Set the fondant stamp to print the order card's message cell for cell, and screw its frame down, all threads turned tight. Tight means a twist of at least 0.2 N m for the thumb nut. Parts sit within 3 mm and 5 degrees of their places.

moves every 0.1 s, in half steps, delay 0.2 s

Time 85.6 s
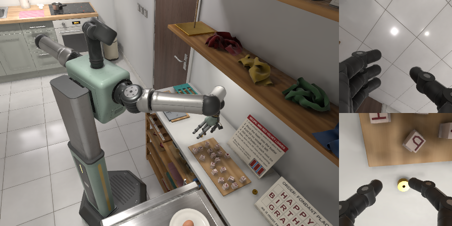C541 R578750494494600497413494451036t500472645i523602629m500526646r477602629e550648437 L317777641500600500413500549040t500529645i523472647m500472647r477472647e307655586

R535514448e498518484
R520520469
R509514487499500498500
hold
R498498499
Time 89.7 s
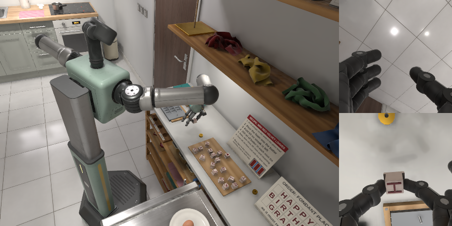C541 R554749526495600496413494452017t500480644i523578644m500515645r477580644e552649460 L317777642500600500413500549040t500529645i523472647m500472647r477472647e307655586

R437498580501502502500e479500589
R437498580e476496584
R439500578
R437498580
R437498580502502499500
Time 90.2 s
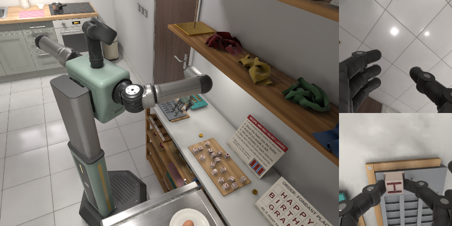C541 R537749548495600496412493453017t500480644i523578644m500515645r477580644e547649483 L317777642500600500413500549040t500529645i523472647m500472647r477472647e307655586

R439498580
R439498580500502500500e442488589
R444500572e439488584
R452500564
R464506543
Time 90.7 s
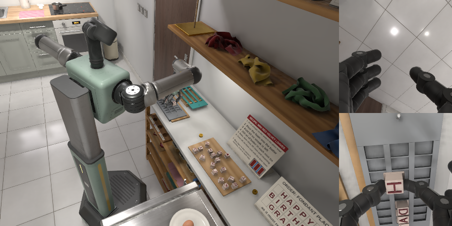C541 R520750571495600496411494455017t500480644i523578644m500515645r477580644e536650506 L317777642500600500413500549040t500529645i523472647m500472647r477472647e307654586

R480508524
R492508509
hold
hold
hold
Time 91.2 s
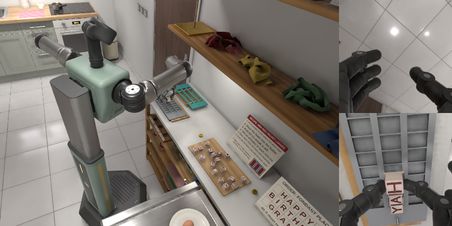C541 R511751582495600496411494455017t500480644i523578644m500515645r477580644e527651517 L317777642500600500413500549040t500529645i523472647m500472647r477472647e307654586

Ri500500501m500470485r500499500
hold
hold
R501496496r500499500
hold
hold
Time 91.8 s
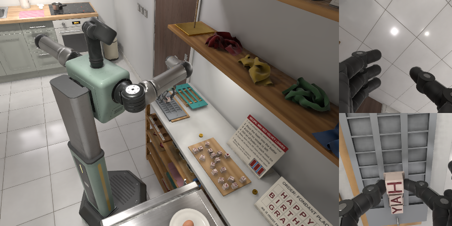C541 R511751582495600496411494455017t500481644i523578645m500516645r477579645e527651517 L317777642500600500413500549040t500529645i523472647m500472647r477472647e307654586

hold
R501510496505500505500
R502518493511500509500
R504520491512500513500
R506518492510500514500
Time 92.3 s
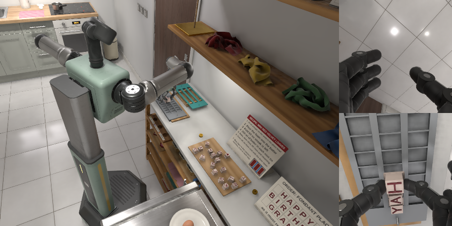C541 R511753582493600498411493455017t500481644i523578645m500516645r477578645e528652516 L317777642500600500413500549040t500529645i523472647m500472647r477472647e307654586

R503516495
R501512498503502503500
R501508498
R505502496500500500500
R503502497496500495500
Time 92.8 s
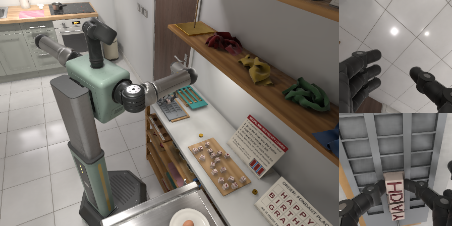C541 R512757581485599504412489455017t500481644i523578645m500516645r477578645e533657510 L317777642500600500413500549040t500529645i523472647m500472647r477472647e307654586

R499504498495500489500t500516493m500476490
R496508499491500484500t500505498m500491497
R494510500489500482500t500499500m500499500
R495508497492500488500t500499500m500500499
Rt500499500m500500499
